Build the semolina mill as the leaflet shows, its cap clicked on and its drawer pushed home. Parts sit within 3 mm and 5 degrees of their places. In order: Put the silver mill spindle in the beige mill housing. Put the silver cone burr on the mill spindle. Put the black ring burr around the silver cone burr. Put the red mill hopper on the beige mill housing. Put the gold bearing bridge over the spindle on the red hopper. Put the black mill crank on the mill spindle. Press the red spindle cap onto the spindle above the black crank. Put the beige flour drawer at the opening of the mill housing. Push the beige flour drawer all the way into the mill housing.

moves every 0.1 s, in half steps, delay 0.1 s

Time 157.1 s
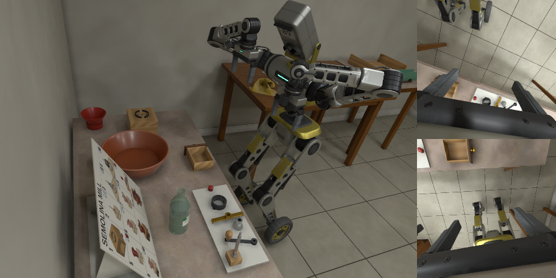C535 R555627557500600500449500586110e526604616 L596645500500600500551500414110e666587482

hold
L499500498
L496500493498502504500
L489498481494504509500e507498503
L480494470490508515500e513496506
L472490458486510520500e517496508
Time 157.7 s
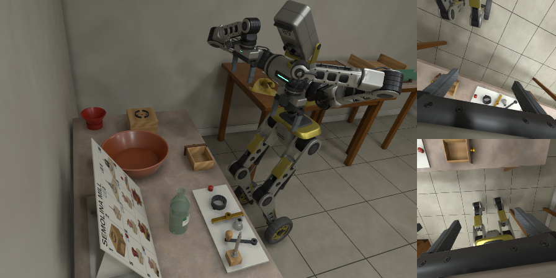C535 R555627557500600500449500586110e526604616 L594645498497600498550500414110e666587482

L470488446481514523500e522498510
L466480432474518527500e528498511
L465470419469522530500e531500512
L464460407460524531500e536502513
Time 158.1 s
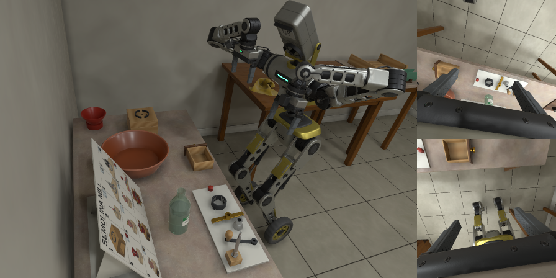C535 R555627557500600500449500586110e526604616 L588642486479597485541495409110e671586484

L469448399453528531500e540504516
L475436393445532529500e544506518
L485424390436534525500e546508519
L495414391428534520500e547512520
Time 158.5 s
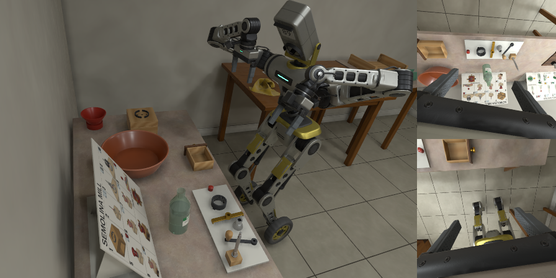C535 R555627557500600500449500586110e526604616 L581631465453580463525471407110e679587487

L506408398421536516500e549516519
L518406407414536508500e552522520
L530406419409534501500e549526519
L537414433407530493500e546530519
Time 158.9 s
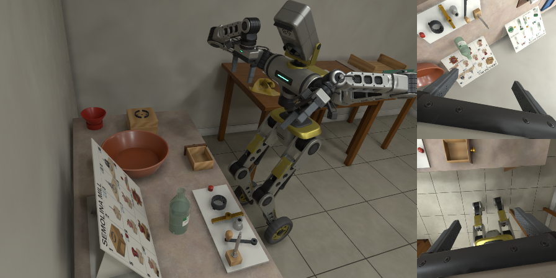C535 R555627557500600500449500586110e526604616 L582612443432545442507426434110e690590491

L542426449405528485500e545534517
L544442464403526479500e543540513
L545458477404524477500e541544513
L541480491406522473500e537548510
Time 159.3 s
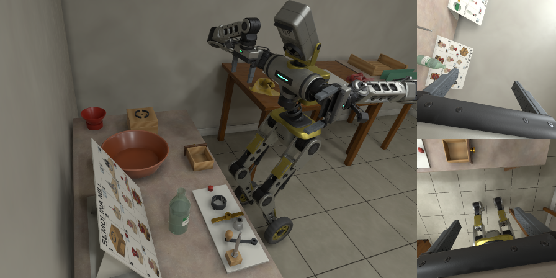C535 R555627557500600500449500586110e526604616 L591596431421509439490401499110e699597495

L536502502411520470500
L530522507418518468500
L526540512424516467500
L521552515428516466500
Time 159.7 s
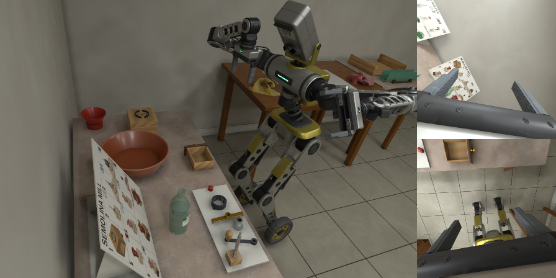C535 R555627557500600500449500586110e526604616 L599595431412491454474426563110e707608497

L516562518434518468500
L512568523439520469500
L508570525444520473500
L507568526450520476500
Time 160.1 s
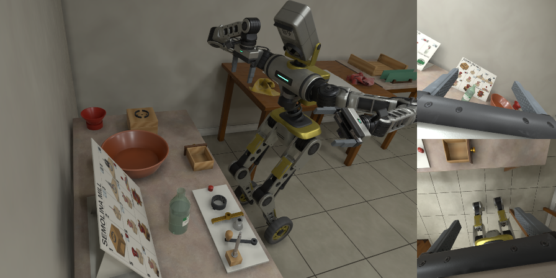C535 R555627557500600500449500586110e526604616 L603608435405494470473474593110e710617498

L504566526456520478500e504526500
L504562526461518479500e501526497
L502554522468516482500e501524497
L503546520474514488500e502522499
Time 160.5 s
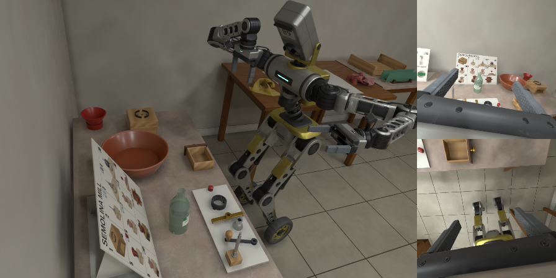C535 R555627557500600500449500586110e526604616 L604623441401503485486511598110e711624498

L502536515480512491500e498512497
L502526511486510492500e498506497
L500514507492506495500e498506497
hold
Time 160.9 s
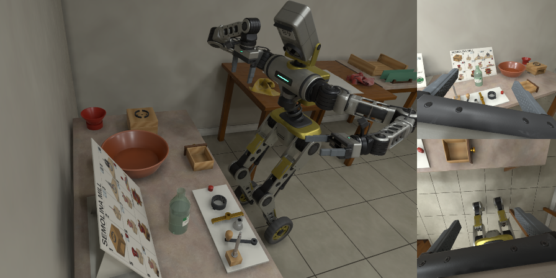C535 R555627557500600500449500586110e526604616 L605631444401509494496528596110e711627498

L501502502
hold
hold
hold
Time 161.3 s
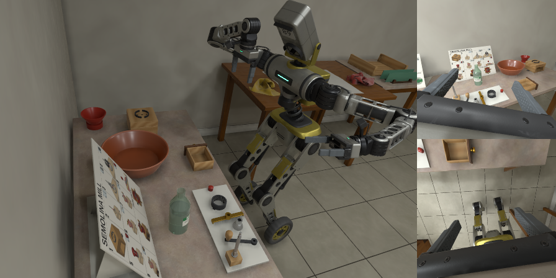C535 R555627557500600500449500586110e526604616 L605632445401509494497529596110e711628498

B506500498
B517500494
B531500489
B543499485
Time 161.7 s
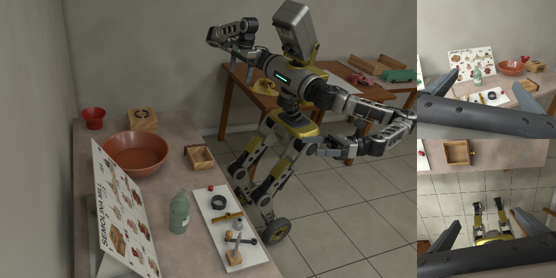C535 R551627556500600500450500586110e524604615 L600631443401509495498529596110e708628496

B552499482
B558499480
L497500499 B562499478
B562499478
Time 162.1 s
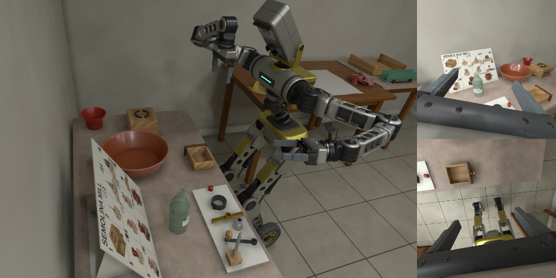C535 R528627549500600500455500589110e506604610 L571632433400509501504529596110e684628481

B559499479
B553499482
B545499484
B534499488
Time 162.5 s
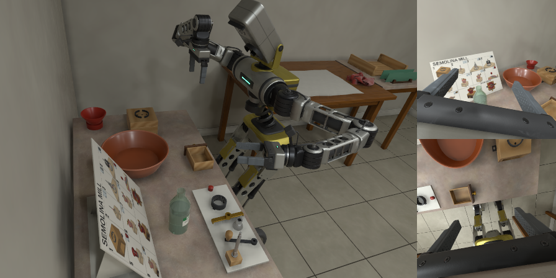C535 R504627543500600500460500592110e485604605 L539632425401509507510529595110e654628466

B521500492
B508500497
hold
hold
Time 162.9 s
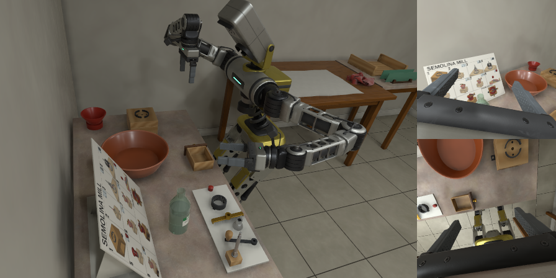C535 R496627542500600500462500593110e476604604 L528632423401509509511529595110e642628460

hold
hold
hold
hold
R507502508 L505506490500502493500
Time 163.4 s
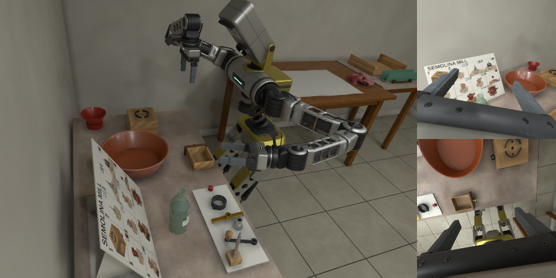C535 R497627542500600500462500593110e477604604 L529632423401509509511529595110e643628460

R518504517e503488520 L513514478501504483460
R528504527e505478532 L522524468501504474460
R538506535e509472539 L530532456500504469460
R549510545e516462553 L537546445500506465472
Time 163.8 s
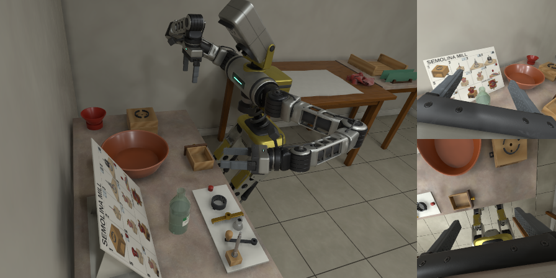C535 R500628546500600500462500593110e477602608 L532634419403520511516527595078e641624459

R558512554e524454563 L541556437500508462500
R560516557e520468556 L547562434502508464500
R557520555e512488542 L547566431501506467500
R546524545e503500528 L546570433499504468500
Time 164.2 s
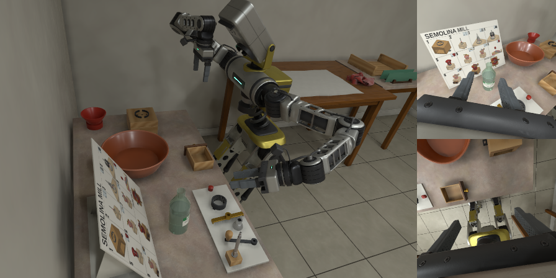C535 R512631557499600500462500593110e481594620 L541646406412545517528520594050e634621453

R534526533e500504519 L543572436499504468500
R520524518e499506510 L541574440500506465500
R510520508 L538574447499508463500
R504512502 L529568459499506463500
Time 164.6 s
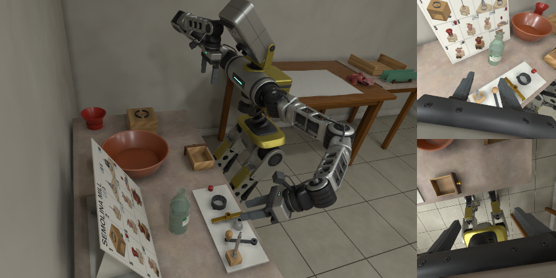C535 R519636564500600500462500593110e482594624 L551661392427565520536512593050e623624446

L518560472500506465500
L510546485498504471500
L505530492498504478500
L503514498
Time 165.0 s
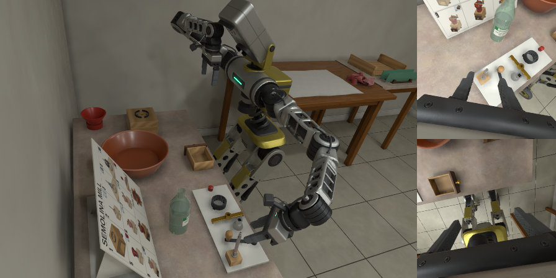C535 R520637565500600500462500593110e481595625 L555674386446581523542502591050e612631440

hold
L500500500499500498500
hold
hold
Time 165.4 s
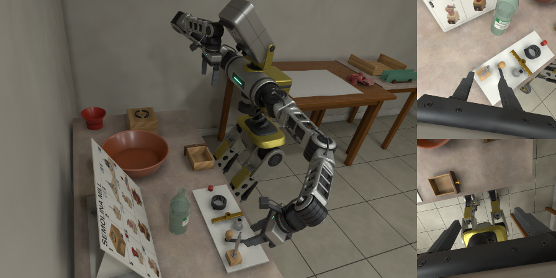C535 R520637565500600500462500593110e481595624 L556676386451584523543500590050e610632440

L492510502
L486522504500498500500
L481534507
L477538509
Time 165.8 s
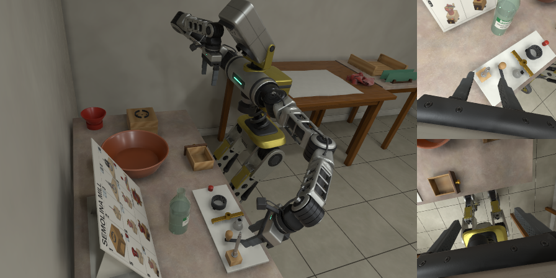C535 R520637565500600500462500593110e481595624 L554678386451584523542500591050e610632440

L477540512
L478538511
L484530508
L489520505
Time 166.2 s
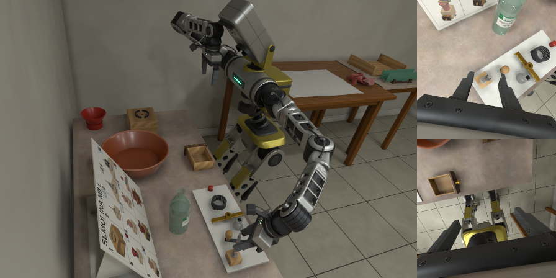C535 R520637565500600500462500593110e481595624 L550687388451584523542500591050e609633439

L494510501
hold
L500500500
L500500500500500500460
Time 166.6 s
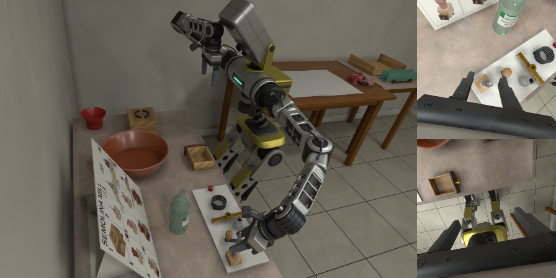C535 R520637565500600500462500593110e481595624 L548690389451584523542500591050e609634439

L500500500500500500460
L500500500500500500460
L500498500500500500488
hold
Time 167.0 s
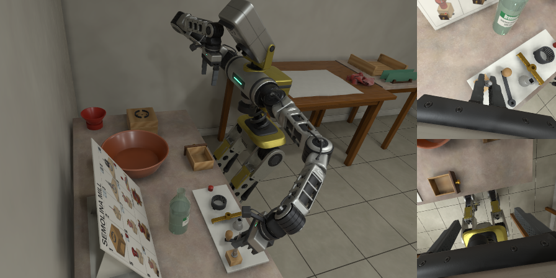C535 R520637565500600500462500593110e481595624 L548690389451584523542500591011e609634439

hold
hold
L500500500
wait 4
L503498501
hold
hold
L500500500500500500500
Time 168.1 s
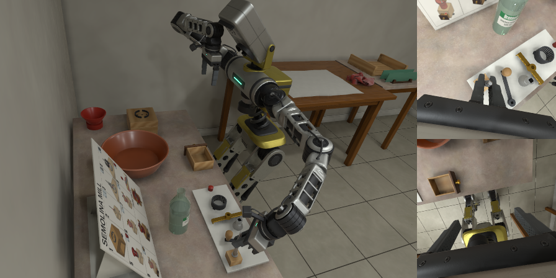C535 R520637565500600500462500593110e481595624 L548689389451584523542500591010e609634439

hold
L500498500
L500488500
L500474500
L501456502
L497444507
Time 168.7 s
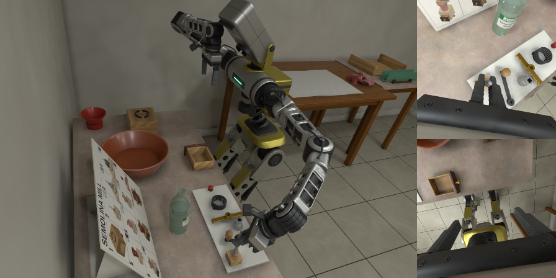C535 R520637565500600500462500593110e481595624 L548687389451584523542500591010e609633439

L485440525
L471440548
L459450567
L451460581
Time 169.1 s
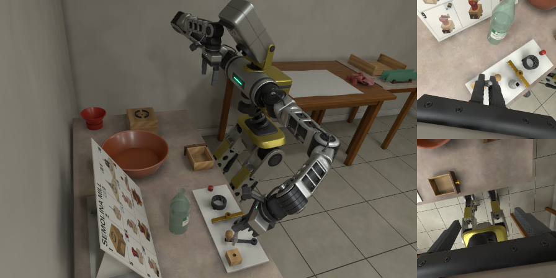C535 R520637565500600500462500593110e481595624 L545675394451584523542500591010e614630441

L446470589
L446476592
L446482592
L445484590
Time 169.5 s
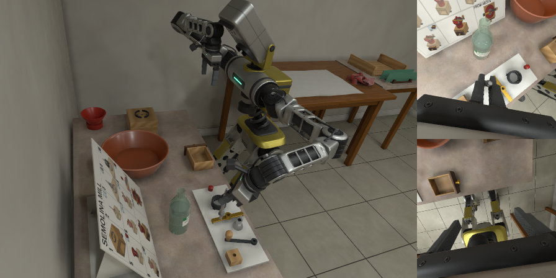C535 R520637565500600500462500593110e481595624 L534668413451584522542500591010e619626443

L444488593
L444488593
L446490592
L446492592
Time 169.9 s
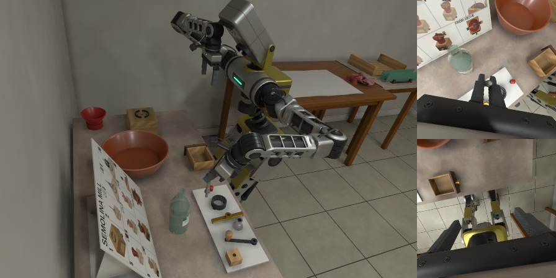C535 R520637565500600500462500593110e481595624 L522665433451584523542500591010e617627442

L444492593
L444494593
L444496593e433526482
L444496593
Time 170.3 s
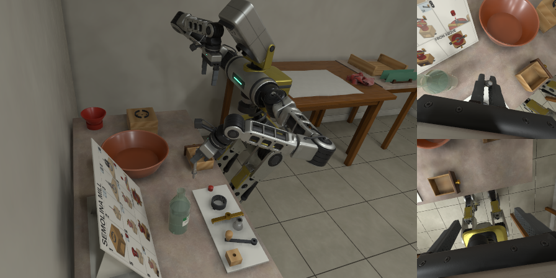C535 R520637565500600500462500593110e481595624 L509663453451584523542500591010e607633439

L444496593
L446498592
L446496592
L444498593
